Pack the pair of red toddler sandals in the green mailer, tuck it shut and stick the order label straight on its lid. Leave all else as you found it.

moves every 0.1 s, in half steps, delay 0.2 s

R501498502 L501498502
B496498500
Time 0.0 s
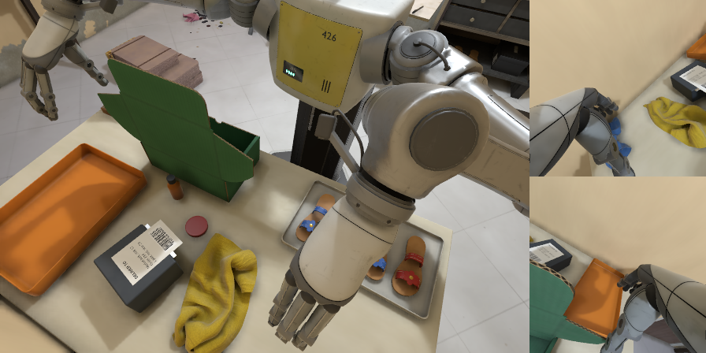C554 R409597367500600500439500421104t509490633i525612635m507613635r489613631e397581462 L518598276500600500561500579104t509510633i525388635m507387635r489387631e616582296

B486492500
B472484500
B461478499
B454475499
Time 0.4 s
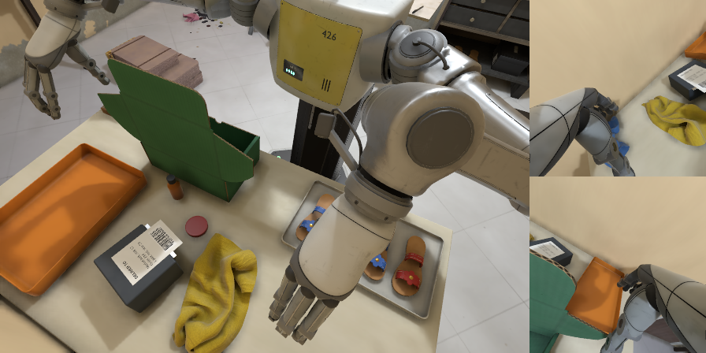C554 R410598370500600501439501421104t509490633i525612635m507613635r489613631e398581465 L518599279500600501561499579104t509510633i525388635m507387635r489387631e617582298

B452474500
B455475500
B462478499
B473485499
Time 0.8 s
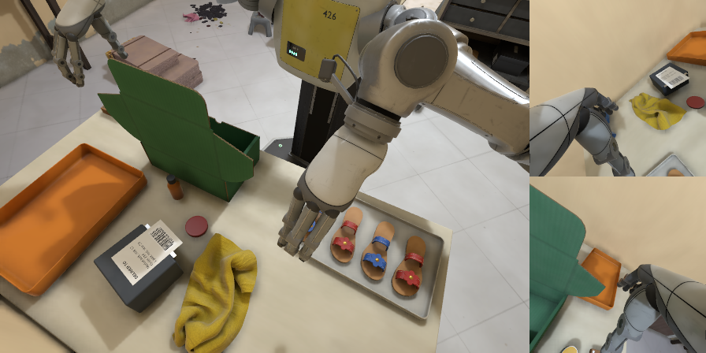C554 R414597397500600500439500421104t509490633i525612635m507613635r489613631e402581492 L522597306500600500561500579104t509510633i525388635m507387635r489387631e620582325

B486493500
B491499504
B482503513
B467505524
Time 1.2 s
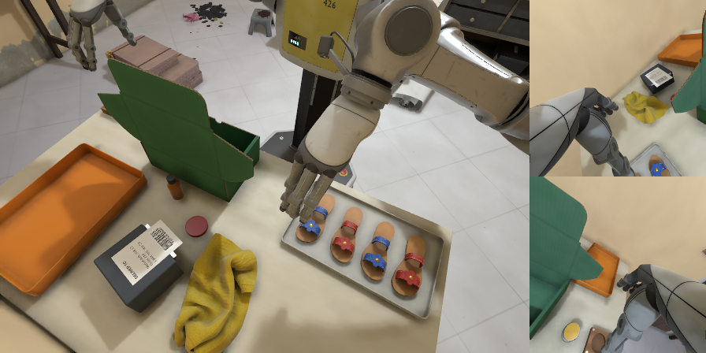C554 R415598405500600500439500421104t509490633i525612635m507613635r489613631e403581500 L524598314500600500561500579104t509510633i525388635m507387635r489387631e622582334

B455506533
B449507537
R503498503 B450507535
B458506530
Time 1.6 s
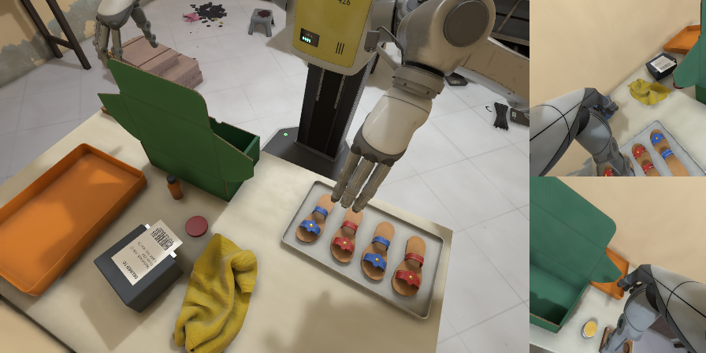C554 R433597406500600500446500416104t509490633i525612635m507613635r489613631e411580500 L548597323500600500555500584104t509510633i525388635m507387635r489387631e640581347

B471504521
B487501510
hold
hold
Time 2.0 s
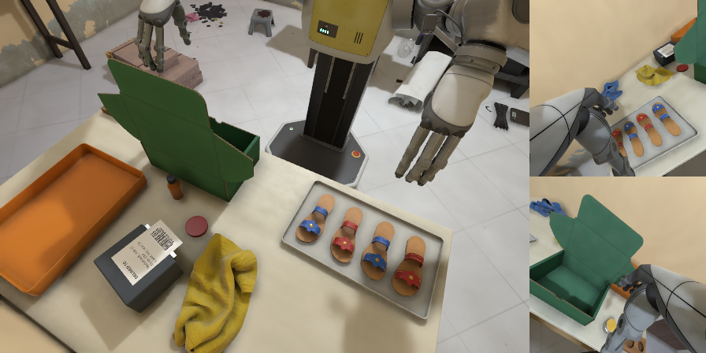C554 R451597407500600500452500412104t509490633i525612635m507613635r489613631e423581499 L572597334500600500548500588104t509510633i525388635m507387635r489387631e664582368

hold
hold
hold
hold
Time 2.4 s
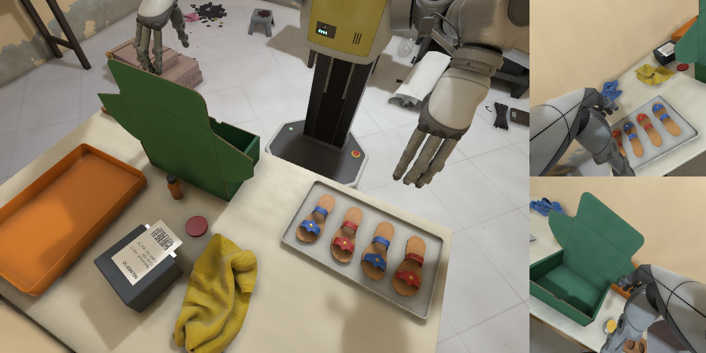C554 R449598406500600500452501412104t509490633i525612635m507613635r489613631e423581499 L571598333500600500548499588104t509510633i525388635m507387635r489387631e665582369

L500500500
hold
hold
L498506499t500499500i500501500m500501500r500501500
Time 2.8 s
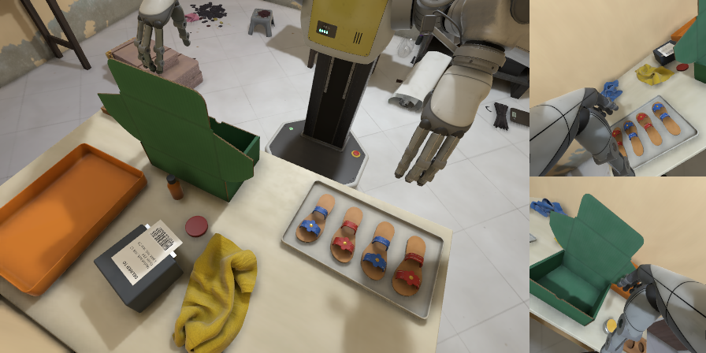C554 R450597407500600500452500412104t509490633i525612635m507613635r489613631e423581499 L571598334500600500548500588104t509510633i525388635m507387635r489387631e665582369

L490516492500502500500t501495501i500505501m500505500r500505500
L477534483
L467550473500504500500t500494501i500503501m500501500r500504500
L459562466t500486502i500507502m500503501
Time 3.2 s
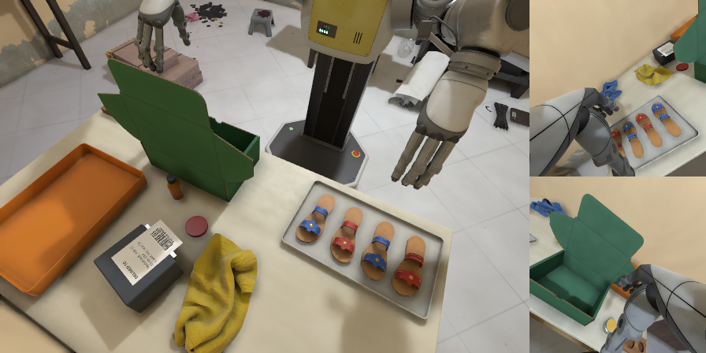C554 R450597407500600500452500412104t509490633i525612635m507613635r489613631e423581499 L569602332500600501549499587098t509506634i525392636m506391635r489391631e663584368

L456570463498504500500t500499500i500501500m500501500
L454572461498506500500t499494501i500503500m500504500
L454572461498506500500t499489501i500506501m500505500
L456570463499506502500t499505499i500497499m500499500
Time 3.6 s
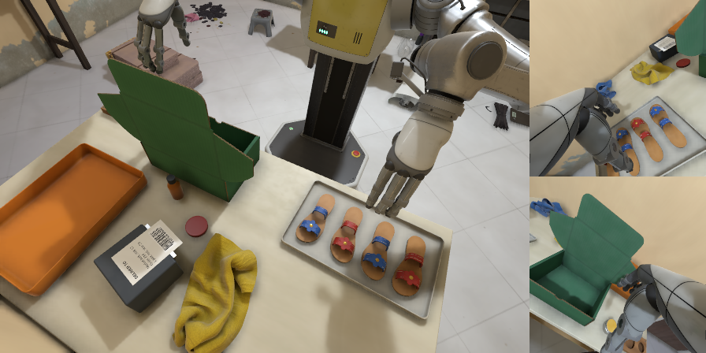C554 R450597407500600500452500412104t509490633i525612635m507613635r489613631e423581499 L559617323501600501552499586089t510499635i525395636m506394636r489392631e655594364

L464568467499504502500
L474556477498502500500i500494498
L485542487498502500500
L493526496
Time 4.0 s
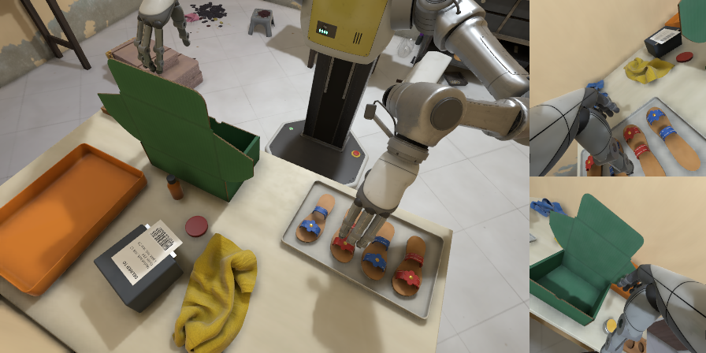C554 R450597407500600500452500412104t509490633i525612635m507613635r489613631e423581499 L551631316501600501555499584094t510503634i525393636m506393636r489392631e647603363

L500514500
L502504501
L500500502
hold
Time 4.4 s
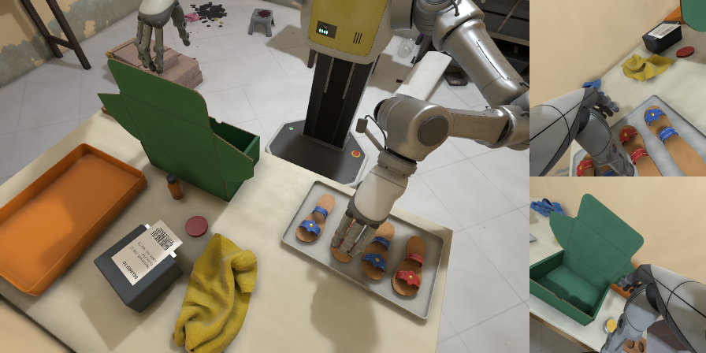C554 R450597407500600500452500412104t509490633i525612635m507613635r489613631e423581499 L550635315500600500555500584095t510504634i525393635m506393636r489392631e647605363

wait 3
L503496503
hold
hold
L502498501
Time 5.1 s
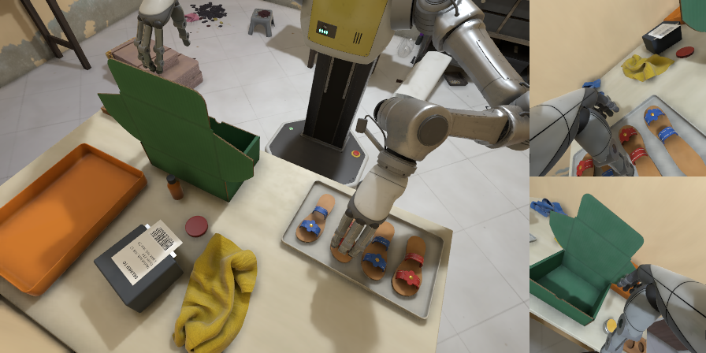C554 R450597407500600500452500412104t509490633i525612635m507613635r489613631e423581499 L550635315500600500555500584095t510504634i525393635m506393636r489392631e647605363

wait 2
L504508501500496500500t500498500i500504500m500503500r500504500
L507520503500494500500t501495500i500508500m500506500r500507500
L509534502500494500500t501492500i500510500m500509500r500510500
L509542502500494500500t502491500i500510500m500511500r500510500e503520505
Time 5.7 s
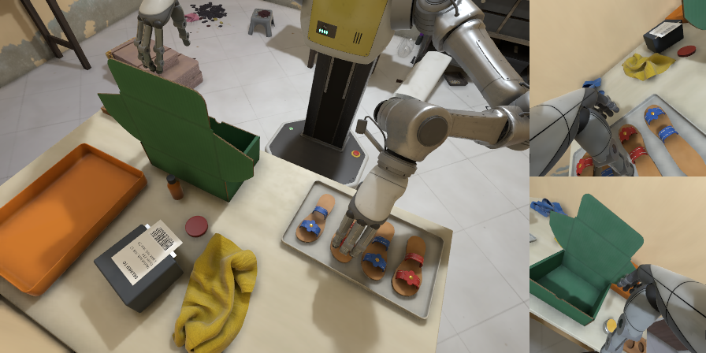C554 R450597407500600500452500412104t509490633i525612635m507613635r489613631e423581499 L550637315500600500553500585089t510502634i525397635m506396636r489396631e647606364

L504544501t502491500i500510500m500511500r500511500e503520505
L502540501t502491500i500511500m500511500r500511500
L500530502t502491500i500511500m500511500r500511500
L500518502t502491500i500507500m500500499r500510500
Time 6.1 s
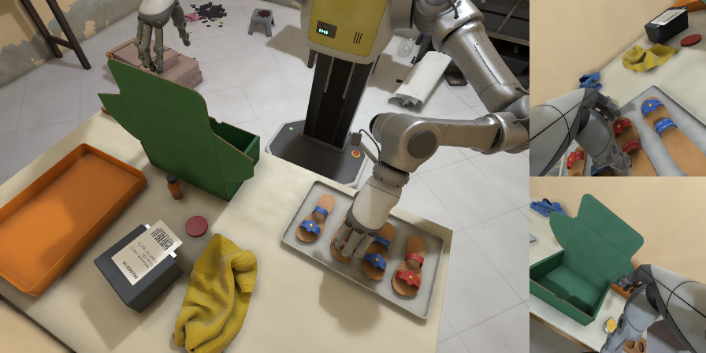C554 R450597407500600500452500412104t509490633i525612635m507613635r489613631e423581499 L551646315500600500551500586068t512492634i525409635m506408636r489408631e648609365

L503514503t500498500i499500500m500501500r500502500
Lt500494500i499501500m500503499
Lt500492500i499505500m500505500
Lt500492499
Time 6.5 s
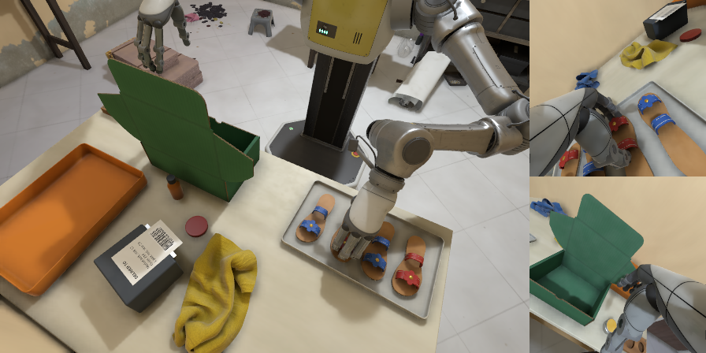C554 R450597407500600500452500412104t509490633i525612635m507613635r489613631e423581499 L551649315500600500551500586062t512488634i524412635m506409635r489417631e648612365

Lt500490499i500508499m500506499r500503500
Lt500490499i500509499m500506499
Lt500490499m500506499
Lt500490499r500503500
Lt499490499
L502498501t499490499m500504500
L502492501t499490499
L500482502t499490499
L492468508498504500500t499490499r500502500
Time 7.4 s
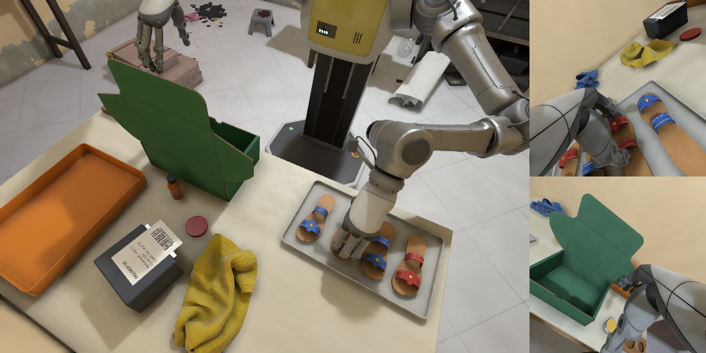C554 R450597407500600500452500412104t509490633i525612635m507613635r489613631e423581499 L551649315500600500551500586056t513486634i525415635m506413635r489418631e649612365

L482458519498510500500t499490499r500502500
L467454532498520499500t499490499
L452454542496528499500t498490499m500504499r500502500
L443456548496532499500t498490499
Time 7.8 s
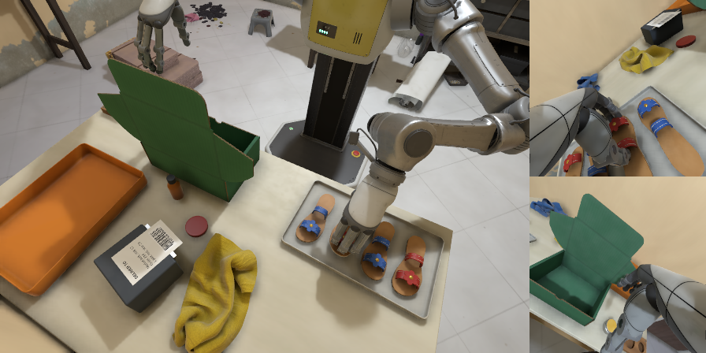C554 R450597407500600500452500412104t509490633i525612635m507613635r489613631e423581499 L548643318500600499555501583055t513486634i525415635m506413636r489419631e646609364

L440458553496534499500t498490499r500502500
L439458555494536499500t498490499
L439458555494536499500t498490499e456474488
L439460553496536499500t498490499
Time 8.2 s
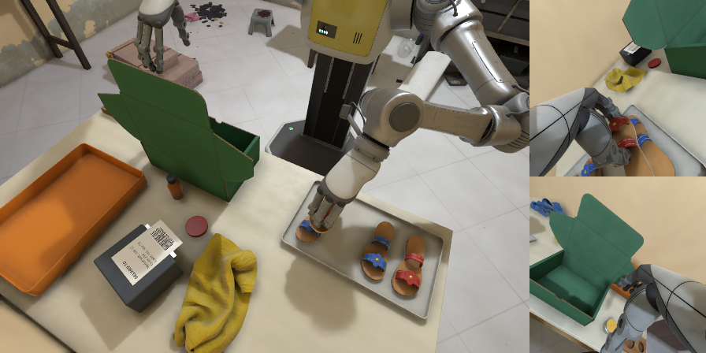C554 R450597407500600500452500412104t509490633i525612635m507613635r489613631e423581499 L536634328501600495574503567055t513486634i525416635m506413635r489420631e639605361

L439460553496536499500t498490499
L437466554496534499500t498490499
L434472552496534499500t497490499
L430480551494536499500t497490499
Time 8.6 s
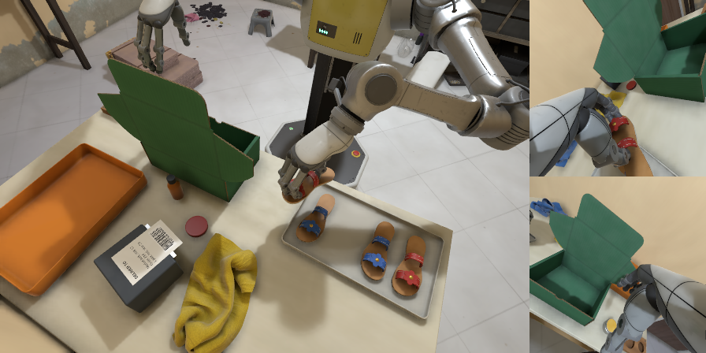C554 R450597407500600500452500412104t509490633i525612635m507613635r489613631e423581499 L522625340500600490590504544055t513486634i525416635m506413635r488420632e628600359

L427486550494536499500t497490499
L427492548496536499500t497490499
L427492546496536499500t497490499
L426494544494534501500t497490499
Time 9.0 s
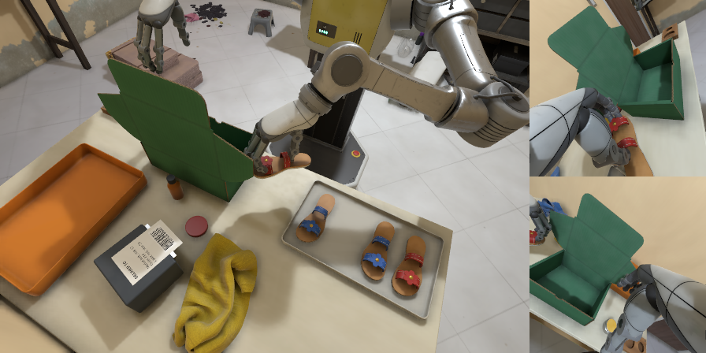C554 R450597407500600500452500412104t509490633i525612635m507613635r489613631e423581499 L508622349499599487598504522055t513486634i525416635m506413635r488420631e618598359

L426496542494534501500t497490499
L423500539494536499500t497490499
L419502533494536499500t497490499
L419504529494534499500t496490499
